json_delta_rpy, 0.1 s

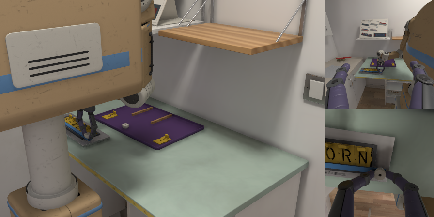R 309 -276 38, 0 0 -100, -100 -8 0, 20, tips 0 -18 146, 0 18 147. L 250 232 444, 12 -99 -7, -99 -12 2, 126, tips 0 75 146, 0 -74 147. Base. Camera -781 311 614, 70 -61 -37, -66 -75 -1

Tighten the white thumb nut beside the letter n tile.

{"right": {"position": {"x": 0.0, "y": -0.5, "z": -0.2}, "rotation": {"roll": 0.0, "pitch": -0.1, "yaw": -6.3}, "grip": 0.17, "thumb": {"thumb_x": 0.0, "thumb_y": -3.0, "thumb_z": 0.4}, "index": {"index_x": 0.0, "index_y": 3.5, "index_z": 0.5}}}
